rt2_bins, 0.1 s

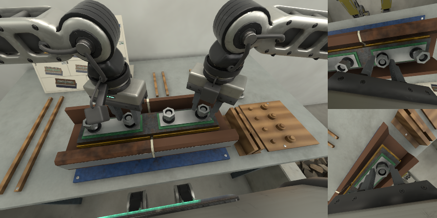R 312 -153 159, 0 0 -100, -61 -80 0, 40. L 312 58 161, 0 0 -100, 37 93 0, 40. Base. Head -8 53. Camera 114 -11 443, 60 -8 -79, -14 -99 0

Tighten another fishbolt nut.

0 128 128 128 127 128 169 162 128 128 128 128 128 169 162 128 128 128 128 128
